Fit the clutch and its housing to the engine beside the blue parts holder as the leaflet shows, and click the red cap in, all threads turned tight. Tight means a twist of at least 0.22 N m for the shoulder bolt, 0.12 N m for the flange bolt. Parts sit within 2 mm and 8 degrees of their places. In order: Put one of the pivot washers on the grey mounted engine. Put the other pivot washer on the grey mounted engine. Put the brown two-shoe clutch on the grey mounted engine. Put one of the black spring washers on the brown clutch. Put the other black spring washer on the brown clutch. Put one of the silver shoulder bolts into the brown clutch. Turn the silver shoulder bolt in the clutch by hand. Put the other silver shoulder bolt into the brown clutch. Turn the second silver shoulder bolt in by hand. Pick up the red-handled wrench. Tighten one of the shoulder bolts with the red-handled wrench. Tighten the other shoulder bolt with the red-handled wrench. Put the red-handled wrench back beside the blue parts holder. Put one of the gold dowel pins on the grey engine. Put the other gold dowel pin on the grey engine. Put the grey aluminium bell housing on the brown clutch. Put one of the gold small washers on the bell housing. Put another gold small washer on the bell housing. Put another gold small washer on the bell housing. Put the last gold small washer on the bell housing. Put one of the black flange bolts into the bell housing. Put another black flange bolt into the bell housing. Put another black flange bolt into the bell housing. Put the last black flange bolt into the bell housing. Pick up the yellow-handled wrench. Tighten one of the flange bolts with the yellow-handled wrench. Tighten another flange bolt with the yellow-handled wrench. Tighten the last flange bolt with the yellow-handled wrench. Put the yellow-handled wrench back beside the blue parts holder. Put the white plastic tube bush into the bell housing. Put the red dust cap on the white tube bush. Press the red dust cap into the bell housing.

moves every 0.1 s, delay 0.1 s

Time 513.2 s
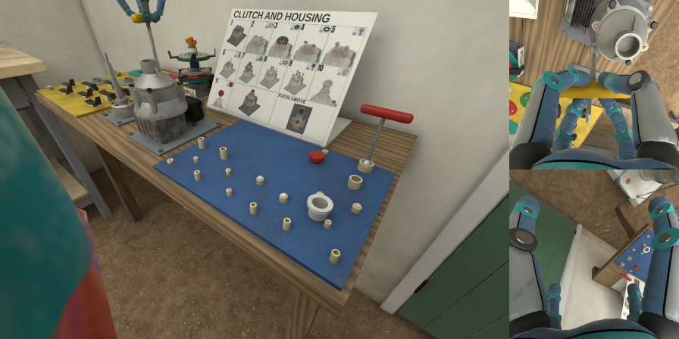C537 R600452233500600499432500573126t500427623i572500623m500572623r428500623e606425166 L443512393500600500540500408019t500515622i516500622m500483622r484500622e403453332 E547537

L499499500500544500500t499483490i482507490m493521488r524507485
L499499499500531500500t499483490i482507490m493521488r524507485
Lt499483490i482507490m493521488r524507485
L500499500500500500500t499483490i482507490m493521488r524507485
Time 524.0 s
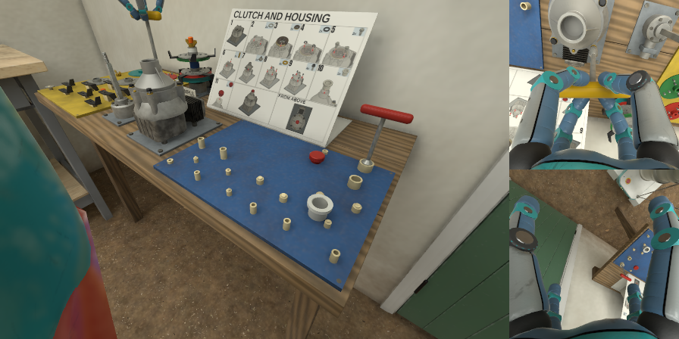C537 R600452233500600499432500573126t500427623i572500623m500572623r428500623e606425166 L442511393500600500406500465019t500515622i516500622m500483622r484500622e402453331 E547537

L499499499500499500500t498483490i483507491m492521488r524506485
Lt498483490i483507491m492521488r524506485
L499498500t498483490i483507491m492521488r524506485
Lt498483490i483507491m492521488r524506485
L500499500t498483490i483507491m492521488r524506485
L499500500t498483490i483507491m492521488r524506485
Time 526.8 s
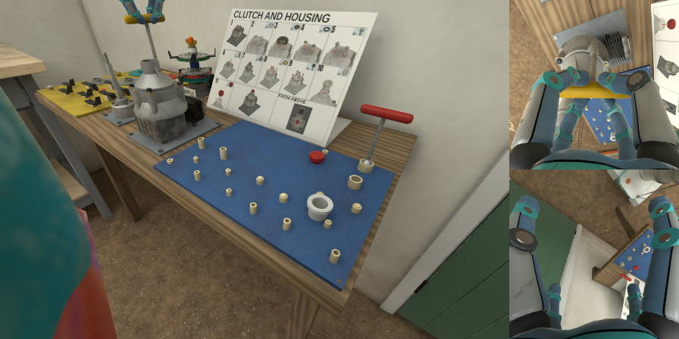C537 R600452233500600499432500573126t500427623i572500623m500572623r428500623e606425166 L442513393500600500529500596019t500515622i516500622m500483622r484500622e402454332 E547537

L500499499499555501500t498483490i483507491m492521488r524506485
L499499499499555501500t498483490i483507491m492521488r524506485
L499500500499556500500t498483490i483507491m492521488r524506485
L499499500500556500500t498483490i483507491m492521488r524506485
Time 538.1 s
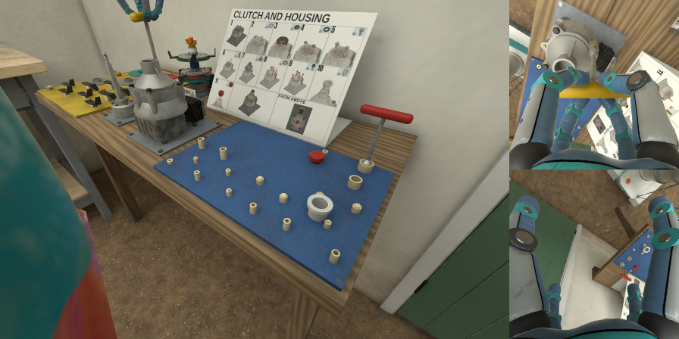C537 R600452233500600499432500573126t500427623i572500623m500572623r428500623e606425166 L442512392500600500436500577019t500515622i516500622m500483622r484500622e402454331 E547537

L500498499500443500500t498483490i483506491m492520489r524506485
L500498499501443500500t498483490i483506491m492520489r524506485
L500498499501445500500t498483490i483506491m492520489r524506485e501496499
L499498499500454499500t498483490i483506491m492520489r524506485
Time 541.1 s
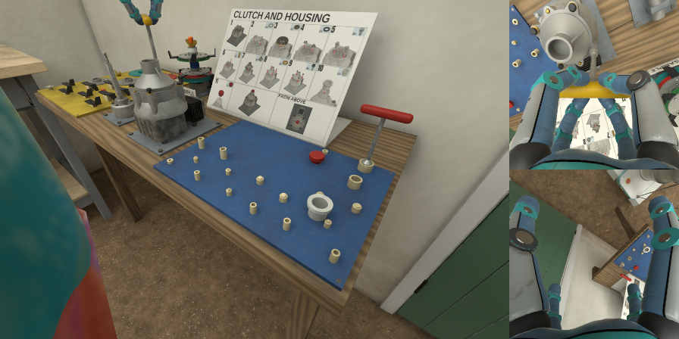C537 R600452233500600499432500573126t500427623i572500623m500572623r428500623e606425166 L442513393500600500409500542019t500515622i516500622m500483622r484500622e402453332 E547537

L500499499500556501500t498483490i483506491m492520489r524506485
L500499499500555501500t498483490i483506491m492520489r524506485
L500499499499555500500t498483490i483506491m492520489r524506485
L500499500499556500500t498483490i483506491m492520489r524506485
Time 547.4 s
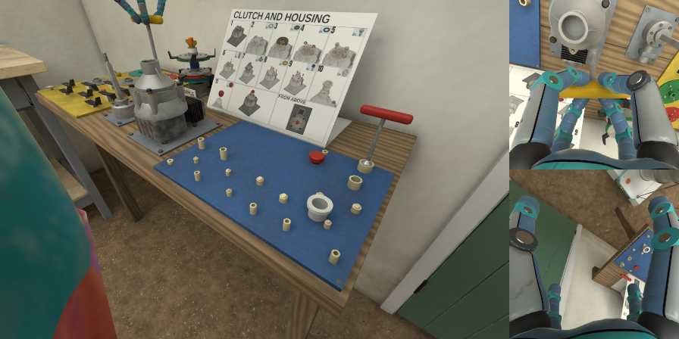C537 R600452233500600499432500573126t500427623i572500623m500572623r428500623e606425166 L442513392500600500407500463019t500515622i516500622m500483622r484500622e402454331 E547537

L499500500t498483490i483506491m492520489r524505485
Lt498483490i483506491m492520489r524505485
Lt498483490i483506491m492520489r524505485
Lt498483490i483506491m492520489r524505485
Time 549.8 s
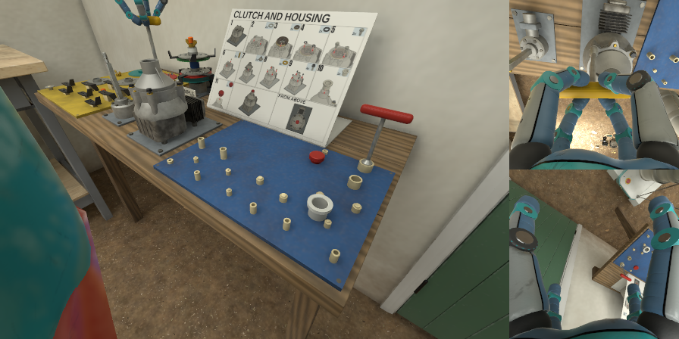C537 R600452233500600499432500573126t500427623i572500623m500572623r428500623e606425166 L443513393500600500599500515018t500515622i516500622m500483622r484500622e403454332 E547537

L499500500500556501500t498483490i483506491m492520489r524505485
L499500500499556500500t498483490i483506491m492520489r524505485
L499500500499555500500t498483490i483506491m492520489r524505485
L500500500499555500500t498483490i483506491m492520489r524505485
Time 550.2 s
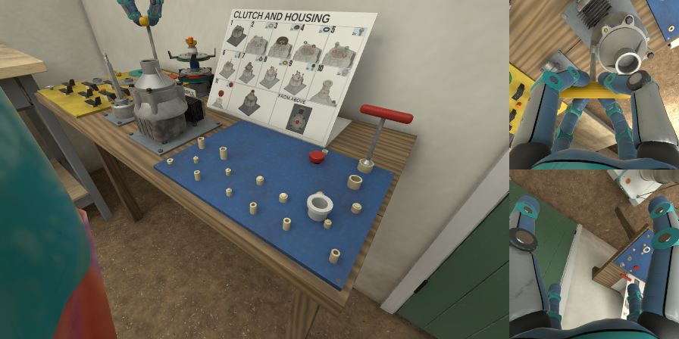C537 R600452233500600499432500573126t500427623i572500623m500572623r428500623e606425166 L443514393500600500578500437018t500515622i516500622m500483622r484500622e402454332 E547537

L500500500500555501500t498483490i483506491m492520489r524505485
L500500500500555501500t498483490i483506491m492520489r524505485
L500500500500549500500t498483490i483506491m492520489r524505485
L499500500499538500500t498483490i483506491m492520489r524505485
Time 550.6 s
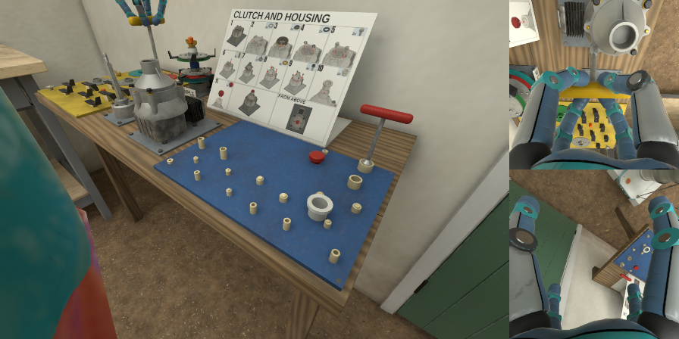C537 R600452233500600499432500573126t500427623i572500623m500572623r428500623e606425166 L443514393500600500509500400018t500515622i516500622m500483622r484500622e402454332 E547537

L499500500500522500500t498483490i483506491m492520489r524505485
L500500500500505500500t498483490i483506491m492520489r524505485
L500498499500496500500t498483490i483506491m492520489r524505485
L500495500500495500500t498483490i483506491m492520489r524505485
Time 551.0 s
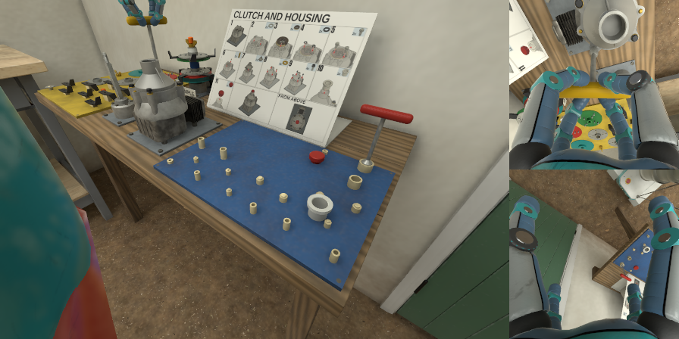C537 R600452233500600499432500573126t500427623i572500623m500572623r428500623e606425166 L443514393500600500484500401018t500515622i516500622m500483622r484500622e402454332 E547537

L500494500500487500500t498483490i483506491m492520489r524505485
L500494500501471500500t498483490i483506491m492520489r524505485
L500496499501456500500t498483490i483506491m492520489r524505485
L499497500501447499500t498483490i483506491m492520489r524505485
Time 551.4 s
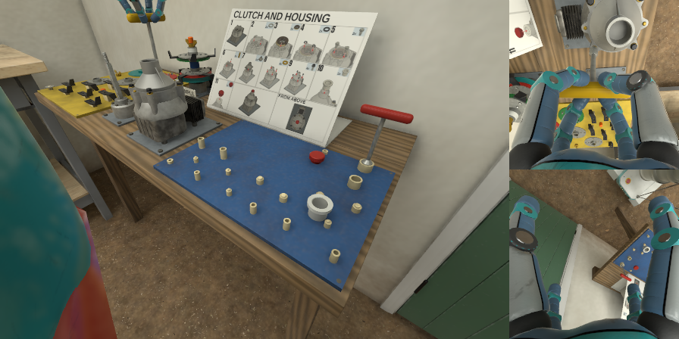C537 R600452233500600499432500573126t500427623i572500623m500572623r428500623e606425166 L443512393500600500515500401019t500515622i516500622m500483622r484500622e402454332 E547537

L499499500501444499500t498483490i483506491m492520489r524505485
L499498500501443499500t498483490i483506491m492520489r524505485
L500498499500442499500t498483490i483506491m492520489r524505485
L500498499500442500500t498483490i483506491m492520489r524505485
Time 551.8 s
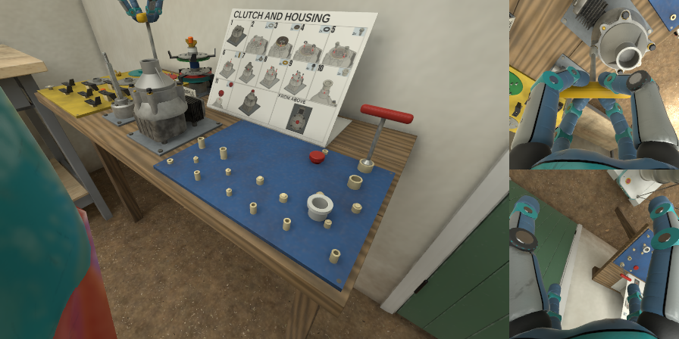C537 R600452233500600499432500573126t500427623i572500623m500572623r428500623e606425166 L443512393500600500583500444019t500515622i516500622m500483622r484500622e402454332 E547537

L500499500501442500500t498483490i483506491m492520489r524505485
L500499500501442500500t498483490i483506491m492520489r524505485
L499498500501442499500t498483490i483506491m492520489r524505485
L499498500501442499500t498483490i483506491m492520489r524505485
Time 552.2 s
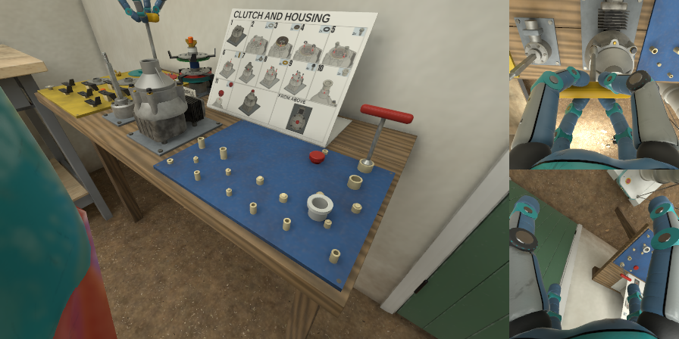C537 R600452233500600499432500573126t500427623i572500623m500572623r428500623e606425166 L443512393500600500597500526019t500515622i516500622m500483622r484500622e403454332 E547537

L499498500501442499500t498483490i483506491m492520489r524505485
L500499499500442500500t498483490i483506491m492520489r524505485e502496500
L500499499500448500500t498483490i483506491m492520489r524505485
L500497500501460500500t498483490i483506491m492520489r524505485
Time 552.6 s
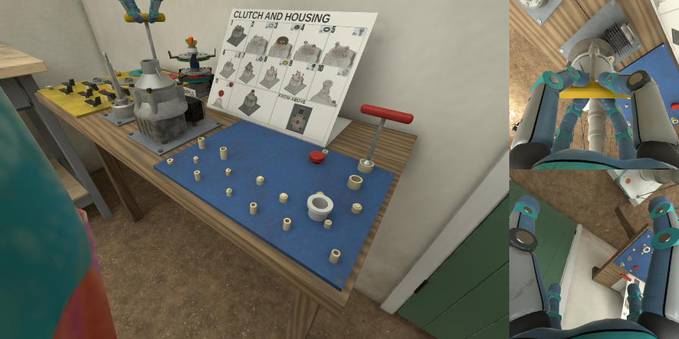C537 R600452233500600499432501573126t500427623i572500623m500572623r428500623e606425166 L443512393500600499545501590019t500515622i516500622m500483622r484500622e403454332 E547537

L499499499500474500500t498483490i483506491m492520489r524505485
L499499499500488500500t498483490i483506491m492520489r524505485
Lt498483490i483506491m492520489r524505485
Lt498483490i483506491m492520489r524505485
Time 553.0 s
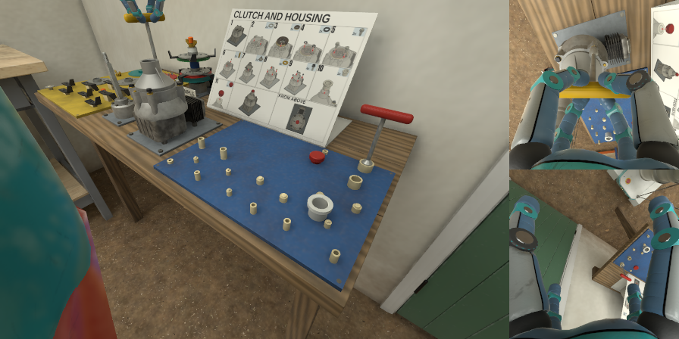C537 R600452233500600499432501573126t500427623i572500623m500572623r428500623e606425166 L443512393500600500514500599019t500515622i516500622m500483622r484500622e403453332 E547537

Lt498483490i483506491m492520489r524505485
L500498500t498483490i483506491m492520488r524505485
L500498501t498483490i483506491m492520488r524505485
Lt498483490i483506491m492520489r524505485
Lt498483490i483506491m492520489r524505485
Lt498483490i483506491m492520489r524505485
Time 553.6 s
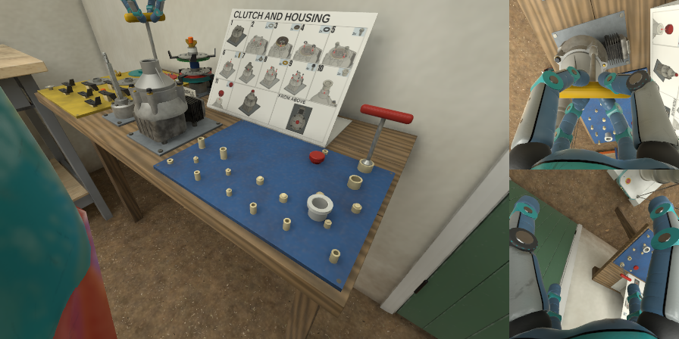C537 R600452233500600499432500573126t500427623i572500623m500572623r428500623e606425166 L443512393500600500514500599018t500515622i516500622m500483622r484500622e403454332 E547537

L500500500t498483490i483506491m492520489r524505485
L500502500t498483490i483506491m492520489r524505485
L499503500t498483490i483506491m492520489r524505485
L499503499t498483490i483506491m492520489r524505485
Lt498483490i483506491m492520489r524505485
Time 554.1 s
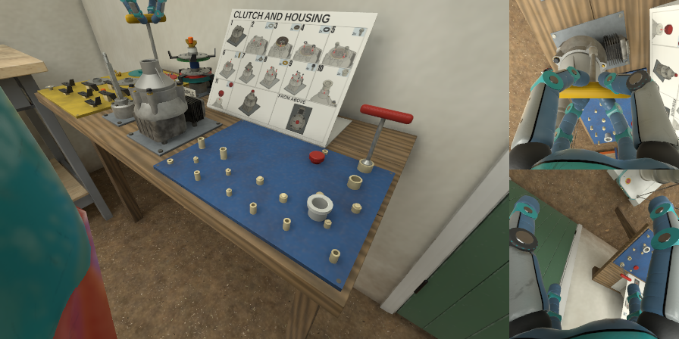C537 R600452233500600499432500573126t500427623i572500623m500572623r428500623e606425166 L443513394500600500514500599018t500515622i516500622m500483622r484500622e403454332 E547537

Lt498483490i483506491m492520489r524505485
Lt498483490i483506491m492520489r524505485
Lt498483490i483506491m492520489r524505485
L499499500500506499500t498483490i483506491m492520489r524505485
L499499499500517500500t498483490i483506491m492520489r524505485
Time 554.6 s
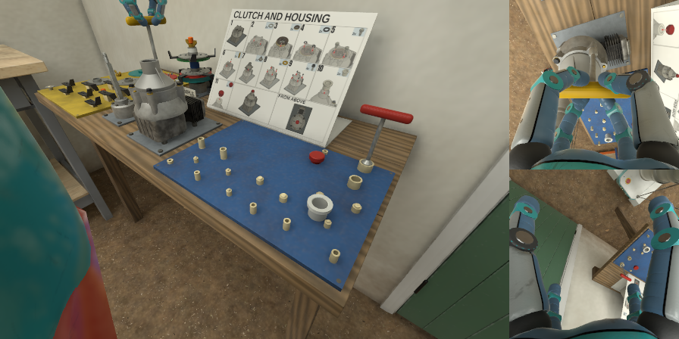C537 R600452233500600499432500573126t500427623i572500623m500572623r428500623e606425166 L443514393500600500514500599018t500515622i516500622m500483622r484500622e403454332 E547537

L499499499500530500500t498483490i483506491m492520489r524505485
L500499499500543500500t498483490i483506491m492520489r524505485
L500499500500551500500t498483490i483506491m492520489r524505485
L500499499500555500500t498483490i483506491m492520489r524505485
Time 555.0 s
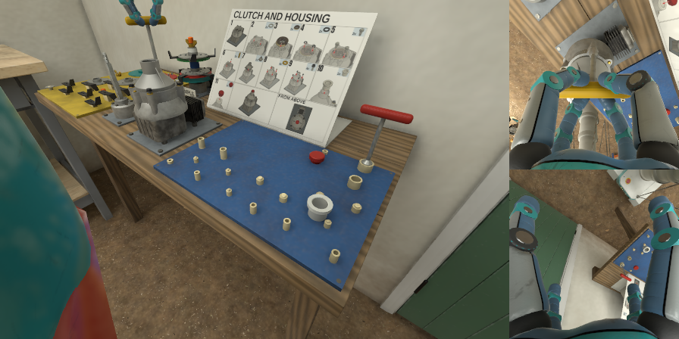C537 R600452233500600499432500573126t500427623i572500623m500572623r428500623e606425166 L443514393500600500553500585019t500515622i516500622m500483622r484500622e403454332 E547537

L500499499499555501500t498483490i483506491m492520489r524505485
L499498499499555501500t498483490i483506491m492520489r524505485
L499499500500555500500t498483490i483506491m492520489r524505485
L499499500500555500500t498483490i483506491m492520488r524505485
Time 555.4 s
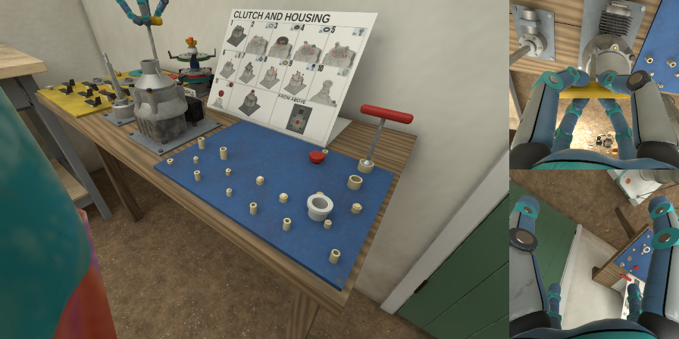C537 R600452233500600499432500573126t500427623i572500623m500572623r428500623e606425166 L443514393500600499598500520019t500515622i516500622m500483622r484500622e403454332 E547537

L500498499499549500500t498483490i483506491m492521488r524505485
L500499500499538500500t498483490i483506491m492521488r524505485
L500499500500524500500t498483490i483506491m492521488r524505485
L500498499500511500500t498483490i483506491m492521488r524505485
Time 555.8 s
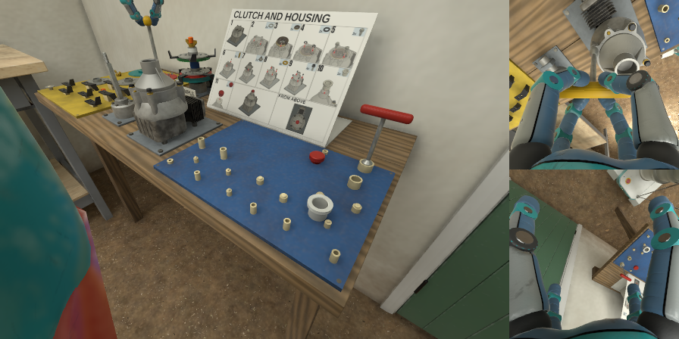C537 R600452233500600499432500573126t500427623i572500623m500572623r428500623e606425166 L443514393500600499588499453019t500515622i516500622m500483622r484500622e403454332 E547537

L499498500500504500500t498483490i483506491m492521488r525505484
Lt498483490i483506491m492521488r525505484
Lt498483490i483506491m492521488r525505484
L500499499501497500500t498483490i483506491m492521488r525505484
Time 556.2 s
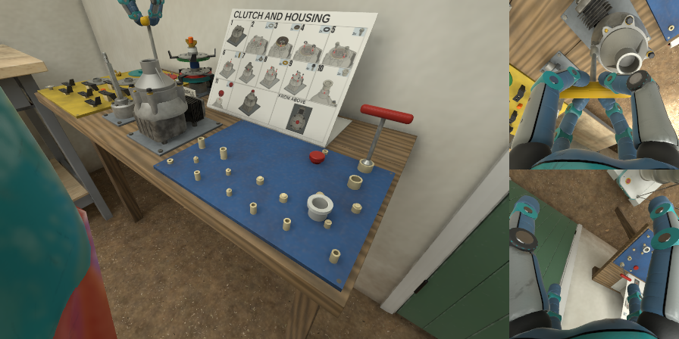C537 R600452233500600499432500573126t500427623i572500623m500572623r428500623e606425166 L443514393500600499583499444019t500515622i516500622m500483622r484500622e403454332 E547537

L500499499501490500500t498483490i483506491m492521488r525505484
L500496500500488500500t498483490i483506491m492521488r524505485
L500493500t498483490i483506491m492520488r524505485
L500490500500496500500t498483490i483506491m492520488r524505485
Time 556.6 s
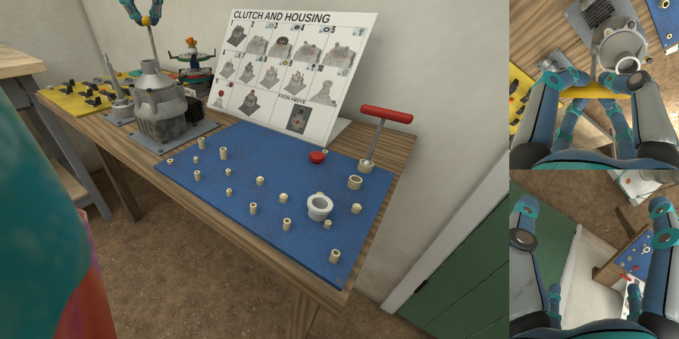C537 R600452233500600499432500573126t500427623i572500623m500572623r428500623e606425166 L443513393500600500589500454019t500515622i516500622m500483622r484500622e403454332 E547537

L499488499501493500500t498483490i483506491m492520488r524505485
L499487499501485500500t498483490i483506491m492520489r524505485
L499485498500476500500t498483490i483506491m492520489r524505485
L500482497500467500500t498483490i483506491m492520489r524505485
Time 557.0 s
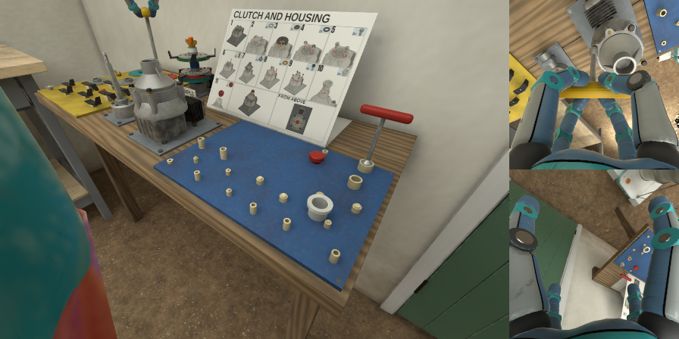C537 R600452233500600499432500573126t500427623i572500623m500572623r428500623e606425166 L443509393500600500594500466019t500515622i516500622m500483622r484500622e403454332 E547537

L500478495500457500500t498483490i483506491m492520489r524505485
L501476492501450499500t498483490i483506491m492520489r524505485
L502476488501447499500t498483490i483506491m492520489r524505485
L503479483500447500500t498483490i483506491m492520489r524505485
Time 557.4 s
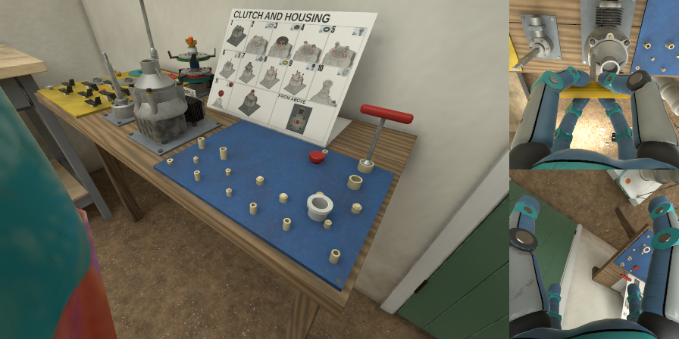C537 R600452233500600499432501573126t500427623i572500623m500572623r428500623e606425166 L443501391500600500597500525019t500515622i516500622m500483622r484500622e402452331 E547537

L503484479500448500500t498483490i483506491m492520489r524505485
L503489479501452499500t498483490i483506491m492520489r524505485
L503494481501459499500t498483490i483506491m492520489r524505485
L503497482500464500500t498483490i483506491m492520489r524505485
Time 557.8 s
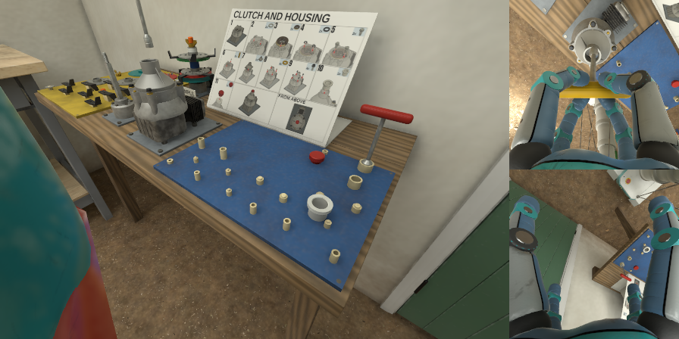C537 R600452233500600499432501573126t500427623i572500623m500572623r428500623e606425166 L445494383500600500553500585019t500515622i516500622m500483622r484500622e399448326 E547537

L503499483500465500500t498483490i483506491m492520489r524505485
L503501482500461499500t498483490i483506491m492520489r524505485
L504504479500454499500t498483490i483506491m492520489r524505485e492496490
L503509478500449499500t498483490i483506491m492520489r524505485
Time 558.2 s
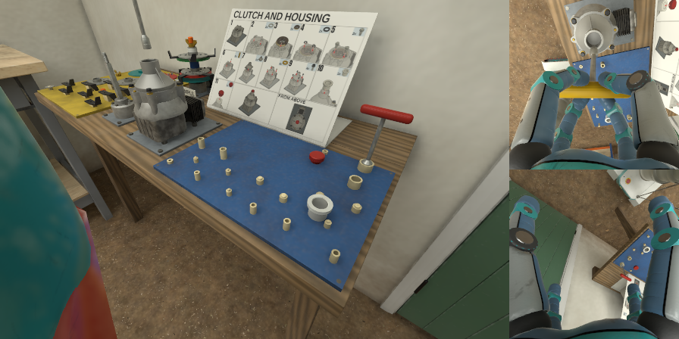C537 R600452233500600499432501573126t500427623i572500623m500572623r428500623e606425166 L446494376500600500501500600019t500515622i516500622m500483622r484500622e396445322 E547537

L503514481500448499500t498483490i483506491m492520489r524505485
L502516486500452500500t498483490i483506491m492520489r524505485
L502515491500459500500t498483490i483506491m492520489r524505485
L501513496500469500500t498483490i483506491m492520489r524505485
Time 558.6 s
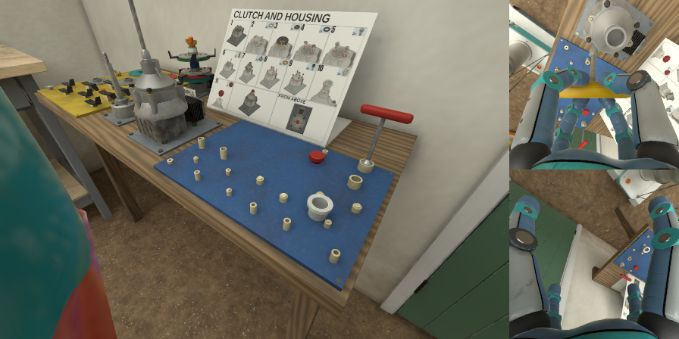C537 R600452233500600499432500573126t500427623i572500623m500572623r428500623e606425166 L448500368500600500434500575019t500515622i516500622m500483622r484500622e393443319 E547537

L499509498500479500500t498483490i483506491m492520489r524505485
L499504499500488499500t498483490i483506491m492520489r524505485
L499501499500494499500t498483490i483506491m492520489r524505485
L500500500500497500500t498483490i483506491m492520489r524505485
